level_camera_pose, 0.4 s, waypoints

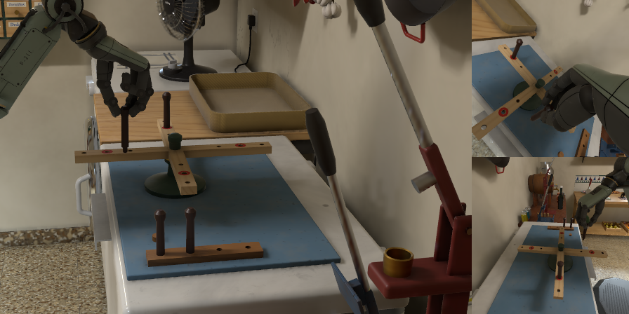R -221 458 1499, 1 100 0, 87 0 50, 11, tips 20 40 148, 31 69 150, 7 71 150, -13 52 68. Base. Camera 681, 1 35 94, 100 -3 0
R445614625501600500587500550011t500500500i500500500m500500500r500500500 B500500500

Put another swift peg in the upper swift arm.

R433614639500600500587500550000t499511497i499496499m500492497
